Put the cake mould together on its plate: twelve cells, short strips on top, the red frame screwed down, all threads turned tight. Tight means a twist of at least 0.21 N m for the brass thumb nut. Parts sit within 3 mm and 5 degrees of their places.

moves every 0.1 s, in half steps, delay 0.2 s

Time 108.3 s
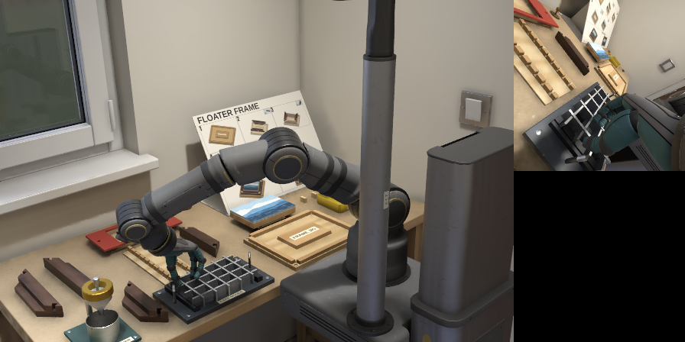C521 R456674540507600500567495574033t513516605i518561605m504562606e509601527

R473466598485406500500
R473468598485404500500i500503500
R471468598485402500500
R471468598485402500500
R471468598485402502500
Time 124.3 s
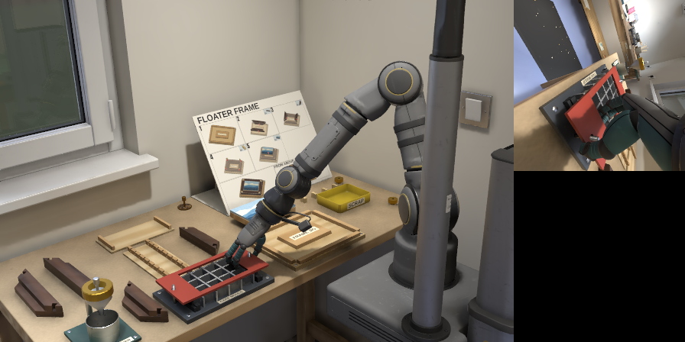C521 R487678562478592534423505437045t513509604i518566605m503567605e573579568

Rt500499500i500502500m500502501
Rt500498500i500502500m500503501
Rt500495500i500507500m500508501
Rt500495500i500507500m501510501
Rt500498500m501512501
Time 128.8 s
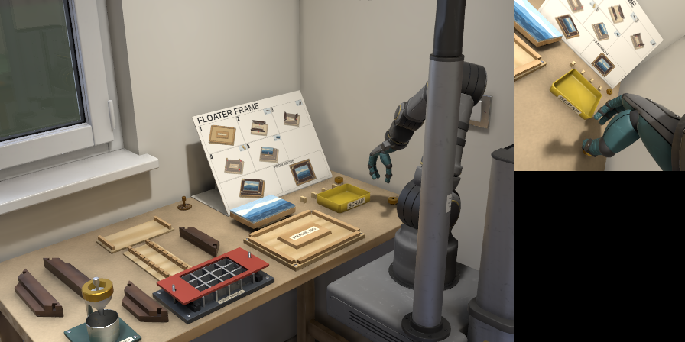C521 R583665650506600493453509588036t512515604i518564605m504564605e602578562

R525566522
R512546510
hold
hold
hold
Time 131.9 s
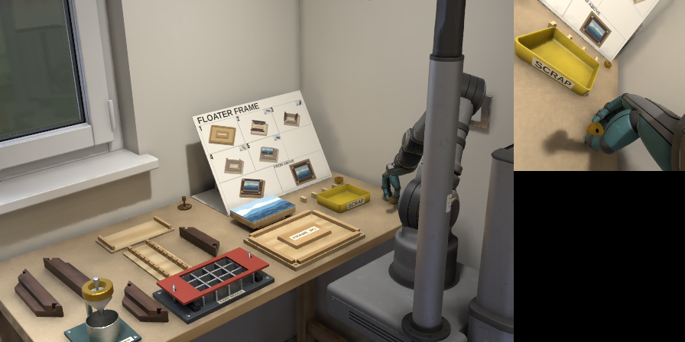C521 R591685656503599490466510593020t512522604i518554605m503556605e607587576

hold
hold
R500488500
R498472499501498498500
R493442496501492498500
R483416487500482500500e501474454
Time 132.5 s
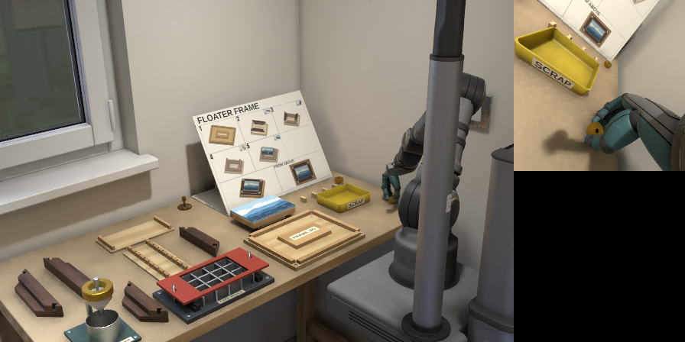C521 R591684656503599490466510593020t512522604i518553605m503556605e607587576

R465396471500464500500e509470442
R447390453500442500500t501511497i499492498m500497499e513474437
R426412434500416500500t501513497m500496499
R408442418500396500500t501514496i499491497
R396470406500384500500
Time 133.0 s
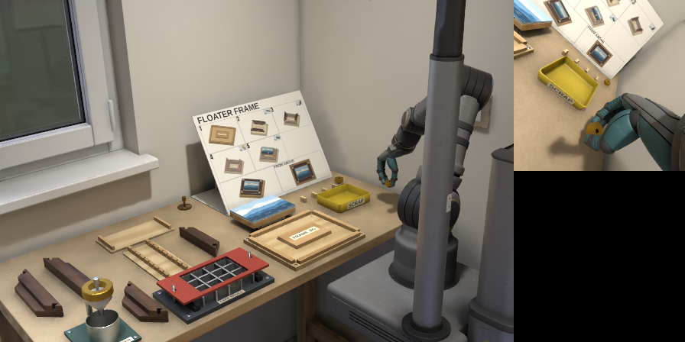C521 R585668652506599491449510585019t512522604i518553605m503556605e608583568

R391486403499378502500i500490497
R390494400499376502500m501495498
R390498400498376501500
R390500400498376499500
R390500400498376499500
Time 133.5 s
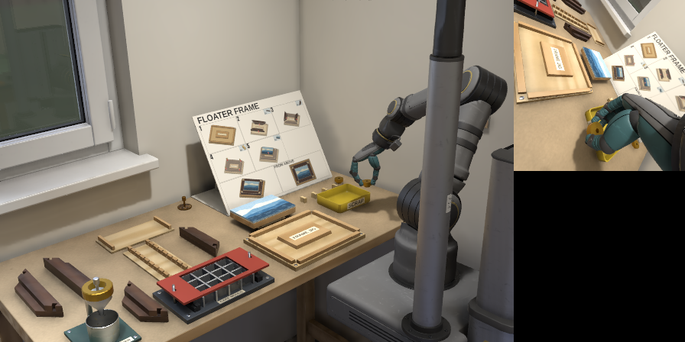C521 R566663635511599498404511527019t512523604i518553605m504556605e613583564

R390500400500376500500
R392500401498376501500
R394500401498376501500
R394498401498376501500
R394500401500378500500
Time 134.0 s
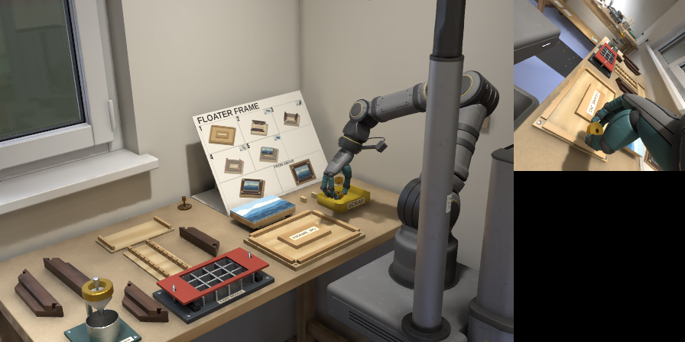C521 R545663616509599506415511448019t512523604i519553605m504556605e613588573

R394500401500378500500
R394500401500378500500
R394500401498378499500
R393500403498378499500t503513497
R394500401500378500500
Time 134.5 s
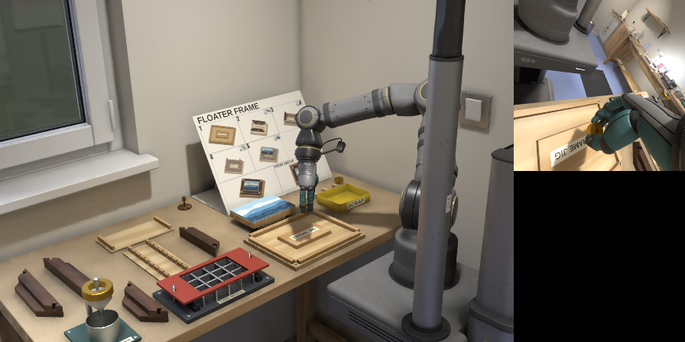C521 R525663597502599511480511403019t512523604i519553605m504556605e598594588

R394500401499378502500
R394500401499380502500
R398502407499384502500e344548478
R407508414500394500500
R422514427500408500500
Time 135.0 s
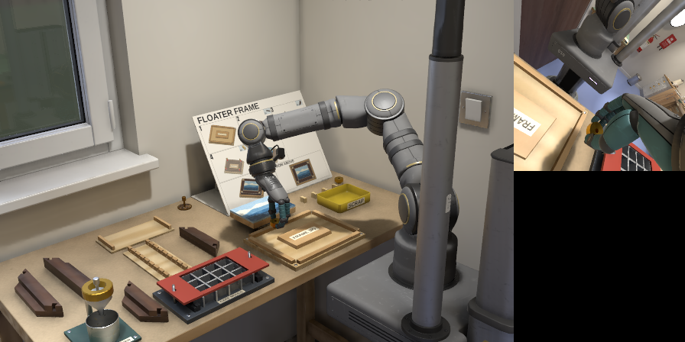C521 R504663579494599508556510418019t513523604i519553605m504556605e570602594

R437522439500426500500
R458526458500450500500
R474528476501470502500t501509498i499494498m500497499
R488522490
R497512497499494502500
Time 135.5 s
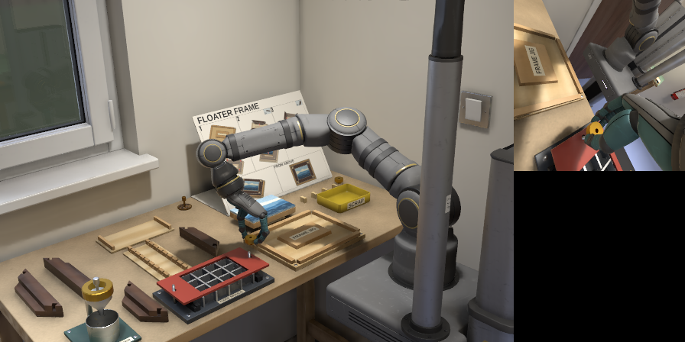C521 R491666566491600504591510459019t513522604i519553605m504556605e547610587

hold
hold
R502498501500500500500
hold
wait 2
R501504502497500497500
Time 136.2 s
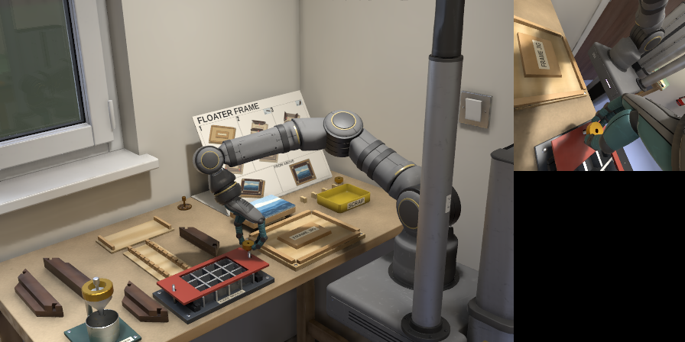C521 R490669565490599504592510463019t513522604i518553605m504556605e545611586

R503508503495500496500
R503512503493500494500
R503514503
R503516503
R501516502
R502516501
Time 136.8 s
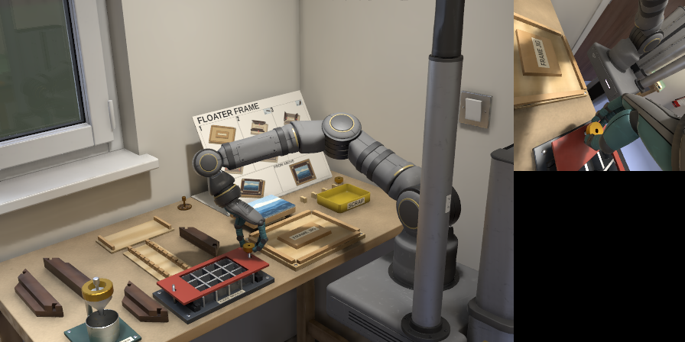C521 R490670565493600501592507462019t513522604i518553605m504556605e544613586

R502514501
hold
hold
Rt501511497i499493498
Rt501512497
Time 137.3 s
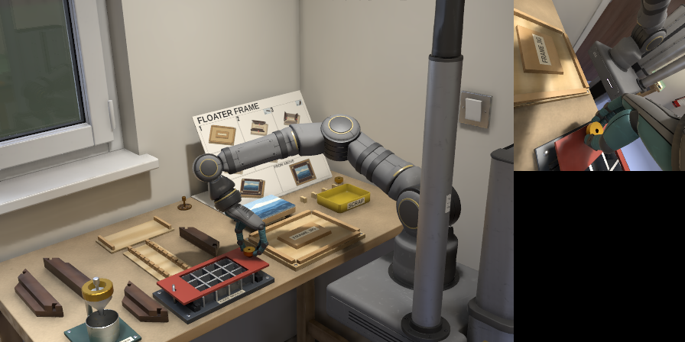C521 R490673565493600501592507462019t513522604i518553605m504555605e544614586

Rt501514496i499492497m500496498
Ri499491497m500496499
R500502500500502500500
R500502500500518500500t501514496
R501502498500542500500
R501502496500574500500
R502502494499602502500e549490533
R500502494498620501500
R498500493498630501500
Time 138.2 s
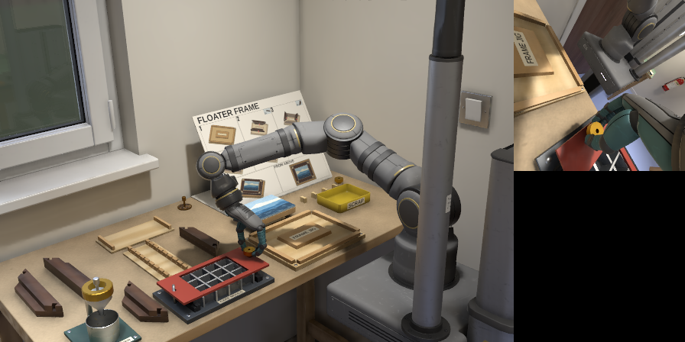C521 R490673565493600503582507443019t513522604i518552605m504555605e546613588

R495500494498632499500
R495500494498634499500
R493502496498634499500
R493502496498634501500
R492502498498634501500
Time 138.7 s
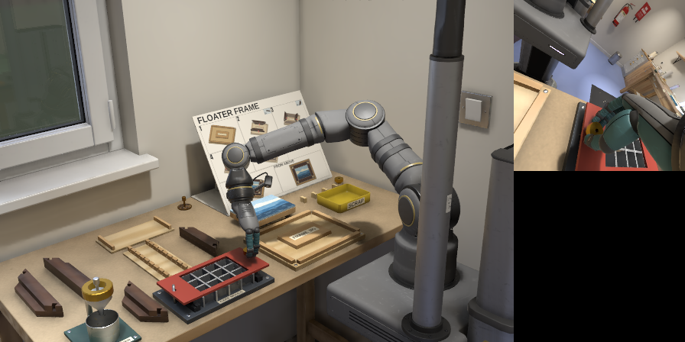C521 R490673564497600507513508401019t513522604i518552605m504555605e559608593

R492502500499632502500t499511497i500494498m500498499
R491502502500616500500t500504500i500498500m500499500
R493502502498594501500t499500500i500501500m500501500
R496500507493560504500t500499500i500502500m500502500
R499498510487534509500i500502500m500503500
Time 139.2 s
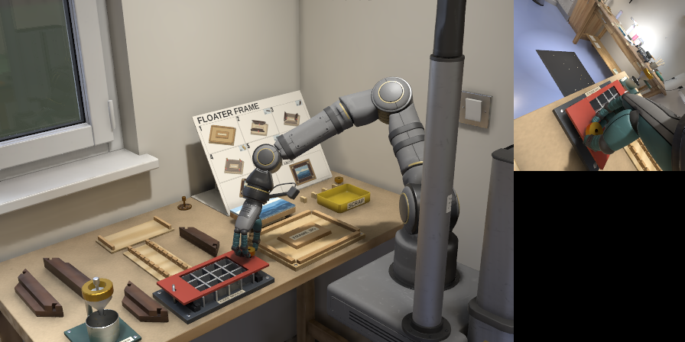C521 R490673564503600507435508424021t513520605i518552605m504555605e573593588

R502496509487514509500t500499499i500503500m500503500
Rt500496500i499507500m500506501
Rt500495500i499509500m500506501
Rt500497500
R500500500i500503500
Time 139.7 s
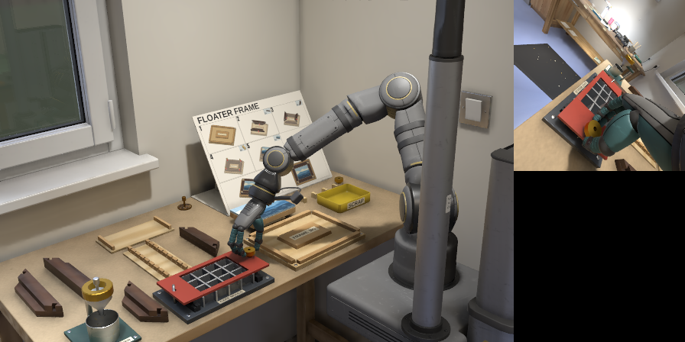C521 R489673565500600500421500439030t513517604i518559605m504560605e577590585

hold
R498500499
R490500493
R482502484
R484502478
R491502474t499501500
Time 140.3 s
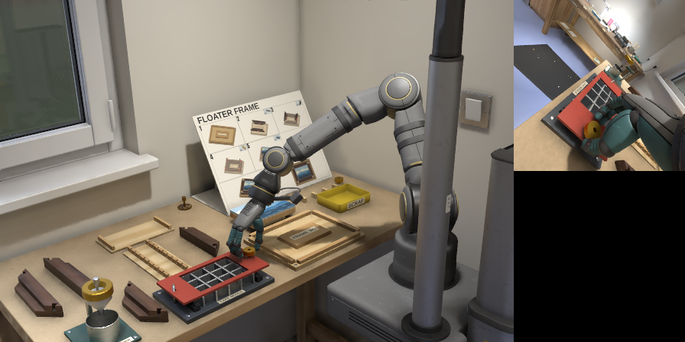C521 R488673564500600500421500439036t513515604i517564605m504563605e577591586

R492500472
R488500469t501508500
R477500472t502511500
R469500478t502515500
R458500494t500518499
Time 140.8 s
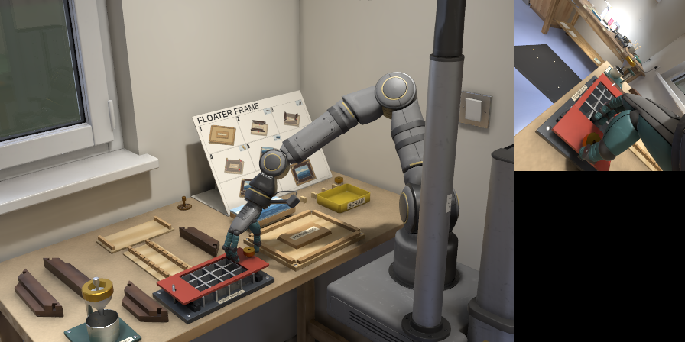C521 R487673560501600500421501439047t512504605i517564605m504563605e574590584

R455500510t496518499
R462500528t492512498
R476502537t493504499
R501500532t498495500
R524500524t500492501
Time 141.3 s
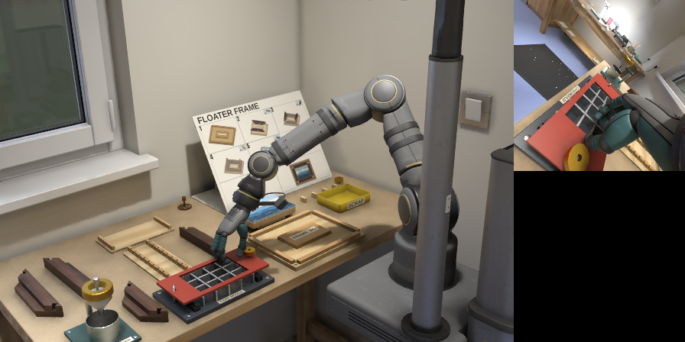C521 R480673559500600500421500439028t513523604i517564605m504563605e569591584

R536500513t501493501
R539500508
R538500499t503494501
R533500493t506493501
R524500484t508494501
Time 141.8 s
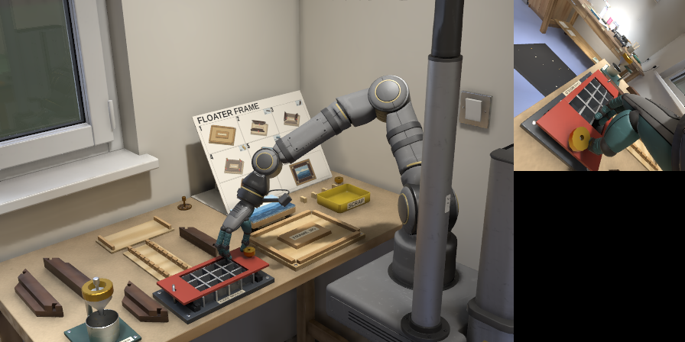C521 R483673563500600500421500439032t508519604i517564605m504563605e572592586

R516500474t511497501
R505500470t512501501
R493500467t511505501
R479500471t508509500
R470500481t504512500
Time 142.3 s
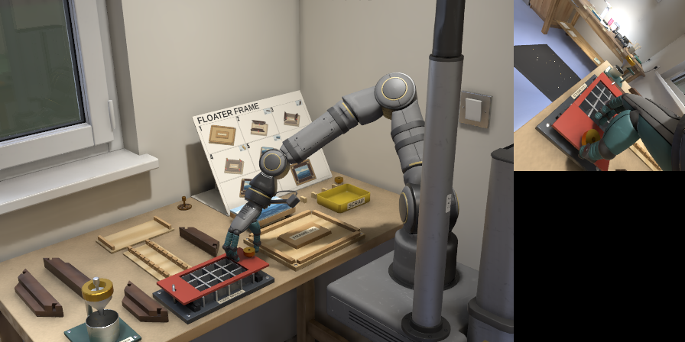C521 R487674561500600500421500439045t514506605i517564605m504563605e575590585

R462500495t500512499
R460498509t498511499
R463500525t496508499
R477500535t494503500
R501500532t492499500
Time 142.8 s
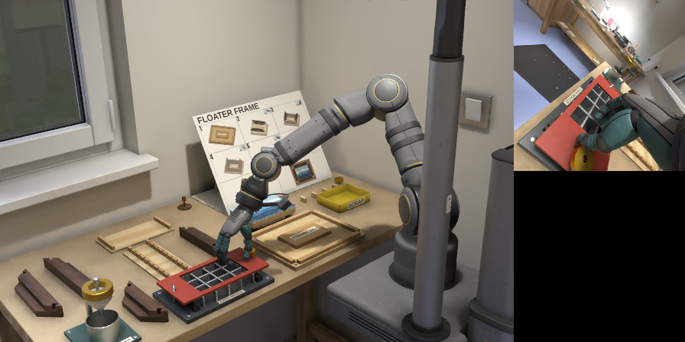C521 R481674558500600500421500439032t522519604i517564605m504563605e570591584

R523500521t494496500
R536498513t496495500
R539500508
R537500501t502492501
R533500495t505491502
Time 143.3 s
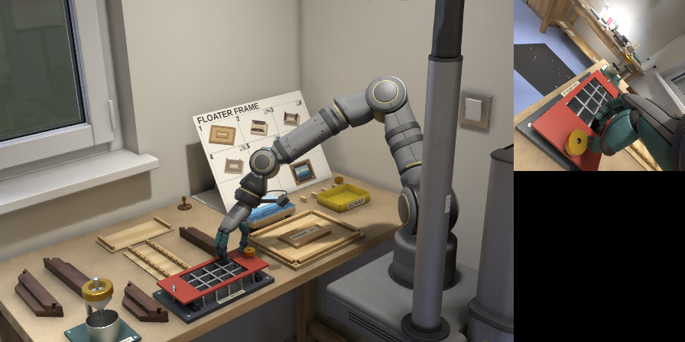C521 R482674563500600500421500439029t510521603i517564605m504563605e570592586

R526500483t508491502
R518500474t511494501
R505500470t512499501
R493500469t511504500
R479500473500500500500t508508500
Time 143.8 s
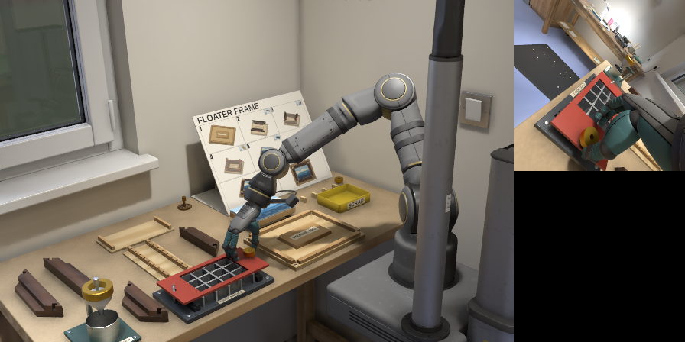C521 R486674562500600500421500439043t508508604i517564605m504563605e575591585

R471500479t504511500
R462500493t500512500
R460498507t498512499
R463498525t496510499
R475500536t494505499
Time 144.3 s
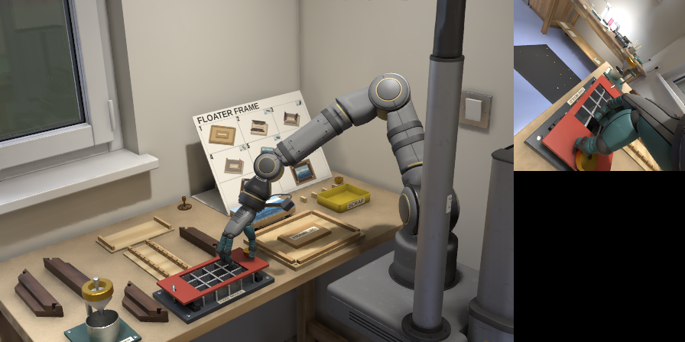C521 R483674557500600500421500439038t522513605i517564605m504563605e571590584

R500500534t491501500
R522500523t494497501
R536500513t496495501
R539500508
R537500501t502492501
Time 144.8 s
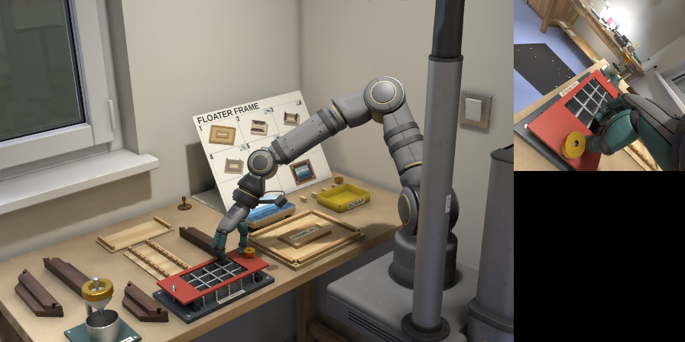C521 R480674563500600500421500439030t513521604i517564605m504563605e569592586

R533500495t504491501
R525500493t508491501
Rt511494501
Rt512498501
Rt510502500
